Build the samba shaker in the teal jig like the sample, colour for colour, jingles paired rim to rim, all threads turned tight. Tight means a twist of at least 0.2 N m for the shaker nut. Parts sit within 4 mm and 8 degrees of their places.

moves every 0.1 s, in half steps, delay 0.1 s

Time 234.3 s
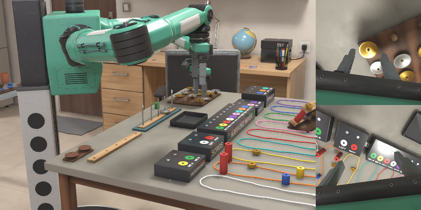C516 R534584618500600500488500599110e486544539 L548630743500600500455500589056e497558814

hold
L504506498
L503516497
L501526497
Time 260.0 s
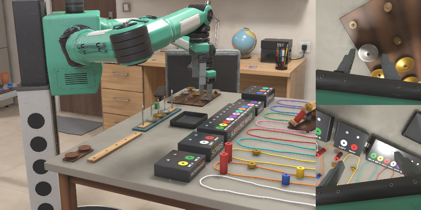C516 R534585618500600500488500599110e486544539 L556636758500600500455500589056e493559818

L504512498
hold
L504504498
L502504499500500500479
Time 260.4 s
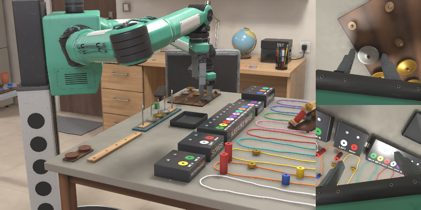C516 R534584618500600500488500599110e486544539 L556638758500600500455500589056e493561818

hold
hold
hold
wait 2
L504470498
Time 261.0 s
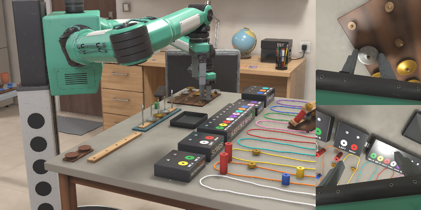C516 R534584618500600500488500599110e486544539 L556638758500600500455500589044e493561818

L500440494
L478440466e484464515
Re504486505 L454458439e490468508
L443470424e498476501
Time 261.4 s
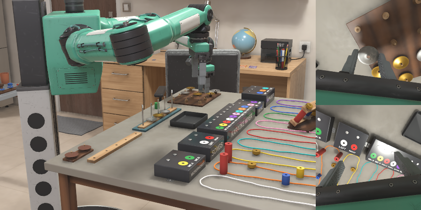C516 R534584618500600500488500599110e486543539 L551626751501600500455500589044e493555818

L442476420e501480497
L441476418
L439476419
L439476419
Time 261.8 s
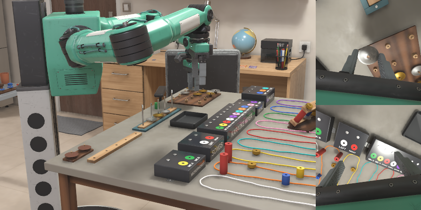C516 R534585618500600500488500599110e486544539 L539621736501600500455500589044e496552815

L441478418
L441478418
L442476420e522474465
L442476420
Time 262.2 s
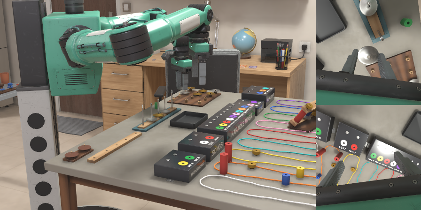C516 R534584618500600500488500599110e486544539 L525615719500600500455500589044e502550807

L439476419
L439478419
L441476418
L441478418
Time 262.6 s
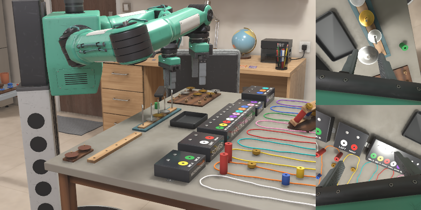C516 R534585618500600500488500599110e486543539 L511609702501600500455500589044e510545794

L441486418e525474429
L443514424e524488426
L451540432
L465550452
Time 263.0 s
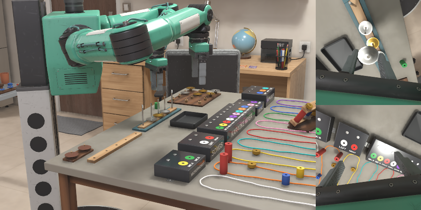C516 R534584618500600500488500599110e486543539 L497609685500600500455500589044e517542775

L480546472
L492530486
hold
hold
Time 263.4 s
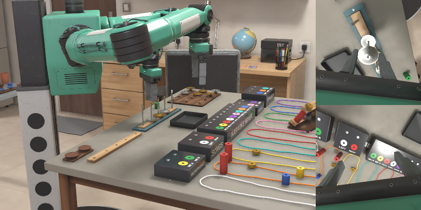C516 R534584618500600500488500599110e486543539 L493617680500600500455500589044e519548766

hold
L501512497
L501522497
L502522499
L504518498
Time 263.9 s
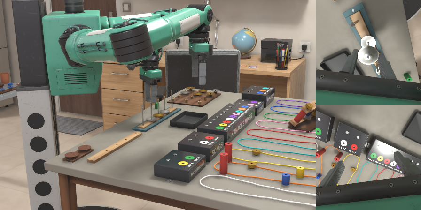C516 R534584618500600500488500599110e486543539 L493619679500600500455500589044e520549766

L503518497
L501520497
L501536497
L501554497
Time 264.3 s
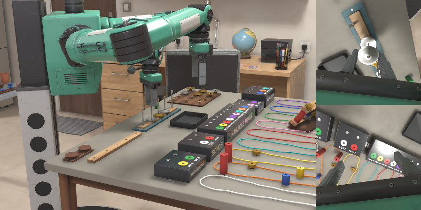C516 R534584618500600500488500599110e486543539 L493623679500600500455500589044e520553765

L502566499
Re504492505 L502566499e499526503
L503546497
L504520498500500500510
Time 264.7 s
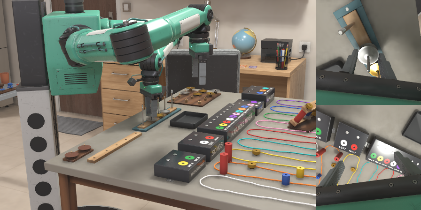C516 R534584618500600500488500599110e486543539 L493635680500600500455500589044e520559764

L502506499500500500509
L502504499
hold
hold
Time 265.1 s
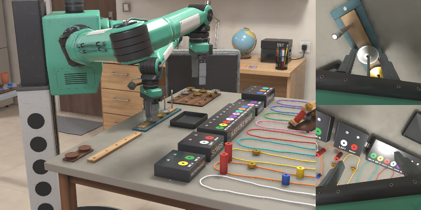C516 R534584618500600500488500599110e486543539 L493637680500600500455500589053e520560764

hold
L503468497
R502504504500502500460 L504432498
R493512531500512500460 L505412502
R484520561500524500460 L510408509501500502503
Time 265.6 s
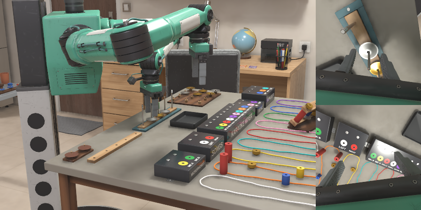C516 R534585619500600500489500599105e487543539 L493630679500600500455500589053e520556765

R476526585500530500460 L530428535501502502500e482440557
R474530595500536500476 L551456561500504500500
R472530600501538502500 L562484578500504500500
R471530598503538501500 L565500581501504502500
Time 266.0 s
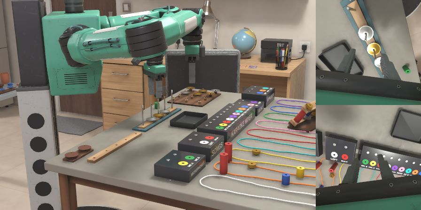C516 R529589636500600499510501599041e498541548 L499614687500600500456500590056e517546776

R470530596502536499500e572476581 L566508583500504500500
R470530596502536499500e572472592 L566508583500504500500
R471530598502538499500e570474603 L566508583502506499500
R471530598501538502500e568478613 L566510583502506499500
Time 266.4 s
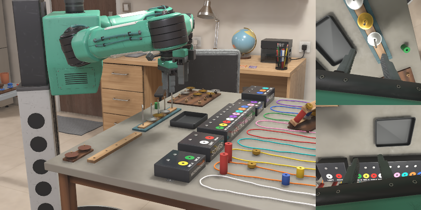C516 R522595657500600499537501593041e513538563 L513614706500600499459501591056e509546795

R471530598501538502500e563482617 L566508583500504500500
R471530598502538499500e555484620 L566508583500504500500
R471530598502538499500e548486627 L566508583502504499500
R471530598502538499500e541492632 L566508583502504499500
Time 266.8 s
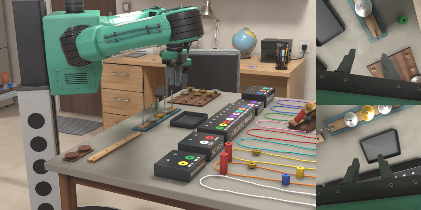C516 R515601679500600499562501578041e526536585 L527615724500600499463501593056e500548809

R471530598503538501500e532494632 L566508583500506500500
R473530597503536501500 L566508583500506500500
R473530597502536499500 L566508583502504499500
R470530596500538500500 L566508583502504499500
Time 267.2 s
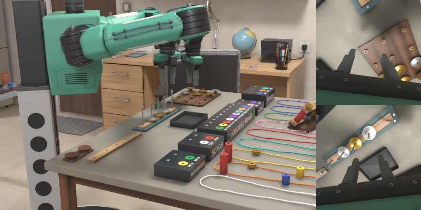C516 R508607701500600500582501558041e533537610 L541616743500600499466501594056e493549818

R471534594500538500500 L566510583500504500500
R473542589502534499500 L566516583500504500500e470500527
R478558578502522499500 L561536577502504499500
R481572564503510501500e487530600 L552554565
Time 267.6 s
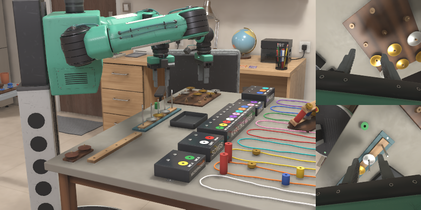C516 R502615722500600499594500533041e534541634 L555618761500600499469501595056e490551821

R487568547 L538560545
R493554531502500499500 L524552527
R499530513 L511530511
L505510502
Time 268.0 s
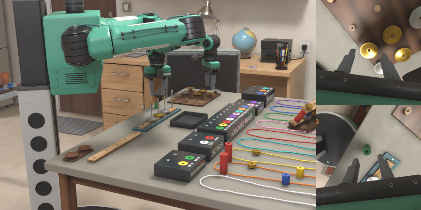C516 R498628734500600500596500529041e533548648 L564629772500600499470500595056e491556821

R503502497
hold
hold
hold
R504504498
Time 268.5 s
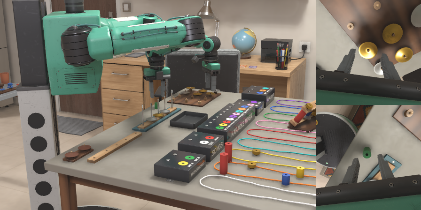C516 R498629734500600500596500529041e533549648 L564630773500600500470500595056e491557821

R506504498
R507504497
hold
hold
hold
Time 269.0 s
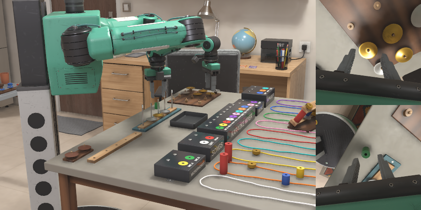C516 R499629734500600500596500529041e533549648 L564630773500600500470500595056e491557821

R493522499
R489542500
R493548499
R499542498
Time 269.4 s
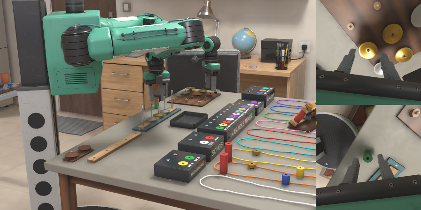C516 R497635734500600500596500529041e532551649 L564630773500600500470500595056e491557821

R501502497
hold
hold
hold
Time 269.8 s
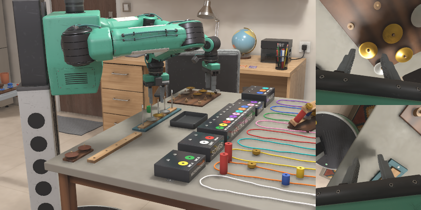C516 R497636734500600500596500529041e532552650 L564630773500600500470500595056e491557821

hold
R503500497
R498484490500502500500
R490470480500508500500
R477478460500516500500
R468496442501522502500
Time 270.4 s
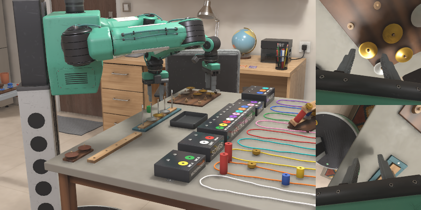C516 R495632732500600500596500527041e533550648 L564630773500600500470500595056e491557821

R471504445501520502500
R479506459498514501500
R489506479498508501500
hold
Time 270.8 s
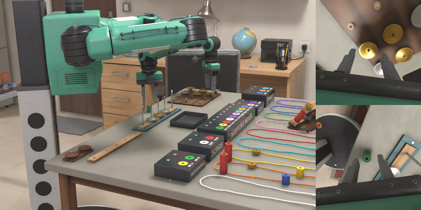C516 R489631721500600500599500513041e534548641 L564630773500600500470500595056e491557821

hold
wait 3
R502502499
R499502498
hold
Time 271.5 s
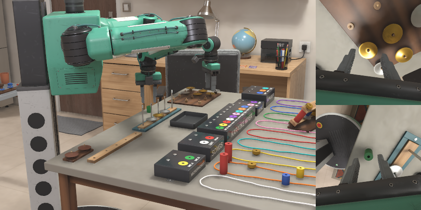C516 R488631721499600500599501512041e534549641 L564630773500600500470500595056e491557821

hold
R504502498
hold
R504512498
R504526498
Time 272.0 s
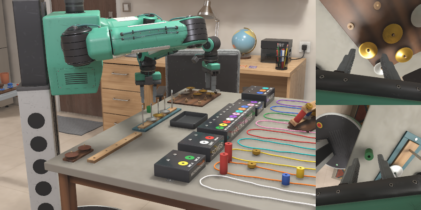C516 R488631721500600500599500512041e534548641 L564630773500600500470500595056e491557821

R504536498
R504536498
R504528498
R503518497
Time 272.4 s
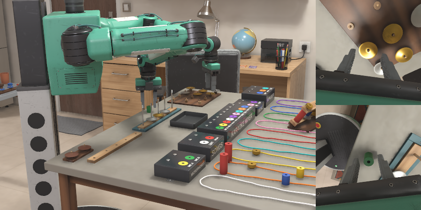C516 R488638721499600500599501512041e534553642 L564630773500600500470500595056e491557821

hold
hold
R504502498500500500471
R504504498
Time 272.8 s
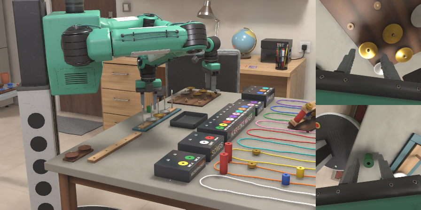C516 R488639721499600500599501512041e534553642 L564630773500600500470500595056e491557821

hold
R502504499
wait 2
R502476499
R504448498
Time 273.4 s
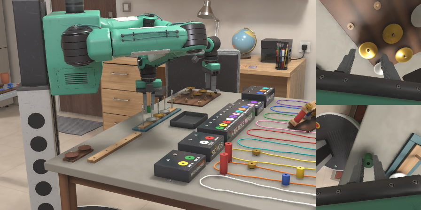C516 R488639721500600500599500512020e534553642 L564630773500600500470500595056e491557821

R510428492
R517422484
R535428470e497442471
R551440460
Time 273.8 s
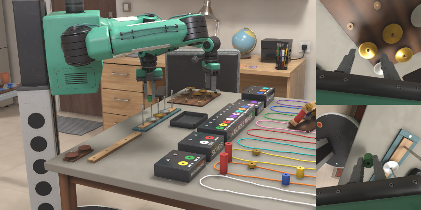C516 R490625719500600500599500512020e534545638 L564630773500600500470500595056e491557821

R559452454
R561462454
R551472460
R536480472
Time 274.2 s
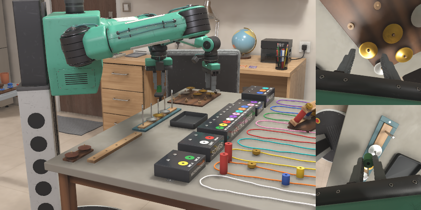C516 R502613710499600500599501512020e534538622 L564630773500600500470500595056e491557821

R520490485
hold
hold
hold
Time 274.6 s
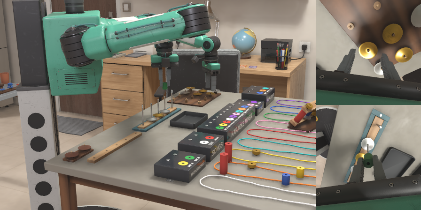C516 R506610707500600500599500512020e533537616 L564630773500600500470500595056e491557821

R501520497
R499534498
R501534497
R502526499502500499500
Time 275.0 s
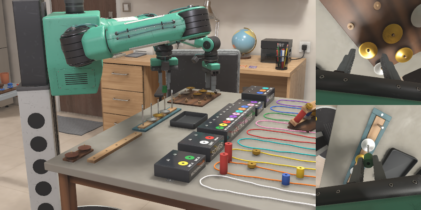C516 R506614706500600499599500512020e534538617 L564630773500600500470500595056e491557821

R502522499
R503522497
R503536497
R504554498
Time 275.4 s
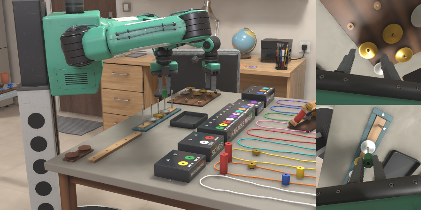C516 R506619706500600500599500512020e534541618 L564630773500600500470500595056e491557821

R502566499
R502566499e504524535
R502546499
R504520498500500500514
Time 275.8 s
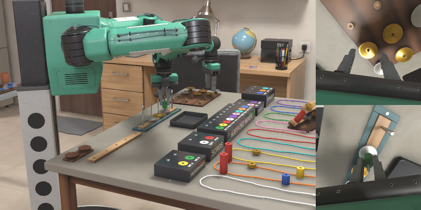C516 R506632706500600500599500512020e535548620 L564630773500600500470500595056e491557821

R504508498
hold
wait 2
R501502497
hold
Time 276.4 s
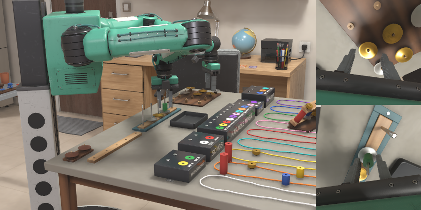C516 R506633706500600500599500512034e535549620 L564630773500600500470500595056e491557821

hold
hold
R504470498
R505436496500500500508
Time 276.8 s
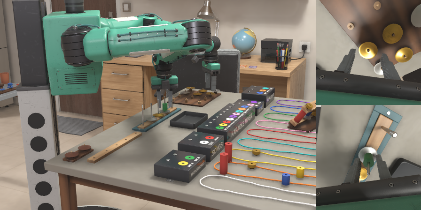C516 R506632706500600500599500512034e535549620 L564630773500600500470500595056e491557821

R510424477500498500500
R516432455500496500500
R529460428500494500500
R537492410501492502500e483480421
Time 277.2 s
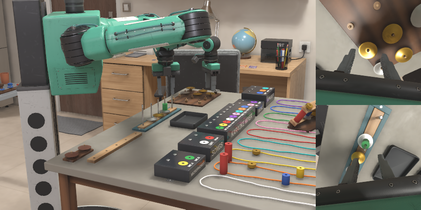C516 R508616700500600500599500514042e534541612 L564630773500600500470500595056e491557821

R542508401501492502500
R542510401498492501500
R540510402498492501500
R540510402500492500500
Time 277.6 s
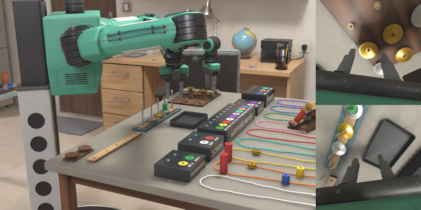C516 R516617679500600500598500520042e528540589 L564630773500600500470500595056e491557821

R539510400500492500500e457494420
R539508400498492501500
R540508402498492501500
R540510402500494500500
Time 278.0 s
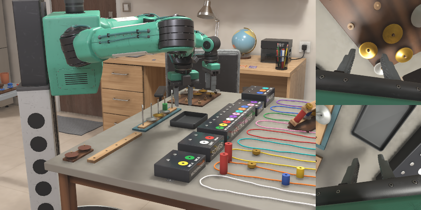C516 R524618657500600500597500526042e517542568 L564630773500600500470500595056e491557821

R540510402500494500500e443498435
R540508402500492500500
R540508402498492501500
R540510402498492501500
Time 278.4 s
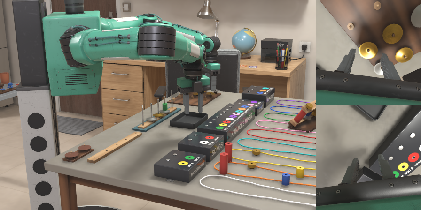C516 R532619636500600500595500531042e503545551 L564630773500600500470500595056e490557821

R538510402500492500500
R540510402500492500500e444502458
R540510402500492500500e450500467
R540510402500492500500e455500473
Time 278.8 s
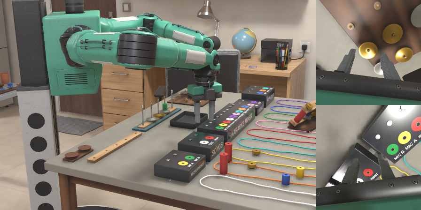C516 R540621615499600501593500537042e490548541 L564630773500600500470500595056e490557821

R539510400498492501500
R540508402497494499500
R538510402499494498500
R536510408500492500500
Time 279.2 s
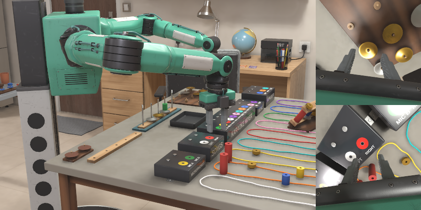C516 R548622593500600500591500542042e480550535 L564630773500600500470500595056e490557821

R531508423500494500500
R525508445500496500500
R514506471
hold
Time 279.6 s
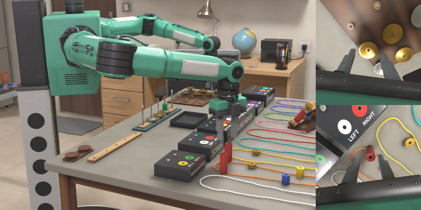C516 R554623579500600501589500546042e476552533 L564630773500600500470500595056e490557821

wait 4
R504506498
hold
R504506498
hold
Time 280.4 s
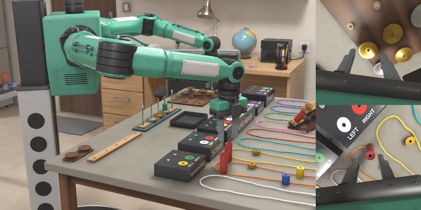C516 R554623578500600500589500546042e476552533 L564630773500600500470500595056e490557821

hold
R505524502
R509542505
R508548503e505498502
R504544500e500496500
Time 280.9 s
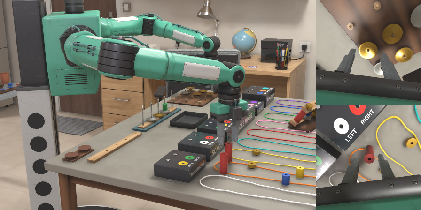C516 R555627579500600500589500546042e478553534 L564630773500600500470500595056e490557821

R502530499
R502516499
hold
hold
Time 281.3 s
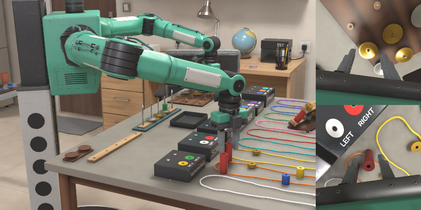C516 R555633580500600500589500546042e479553535 L564630773500600500470500595056e490557821

R503506497500500500471
hold
hold
hold
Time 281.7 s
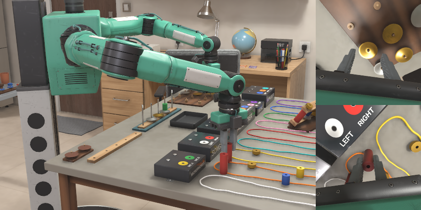C516 R555633579500600500589500546022e479553535 L564630773500600500470500595056e490557821

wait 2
R504470498
R503436501
R498416516
R492418533
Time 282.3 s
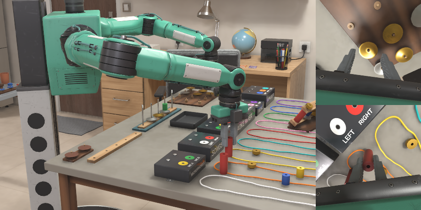C516 R555624580500600500589500546022e477551534 L564630773500600500470500595056e490557821

R486442560501504502500
R478470584501508502500e520478511
R475488599500508500500e532472519
R474492601500506500500e538474524
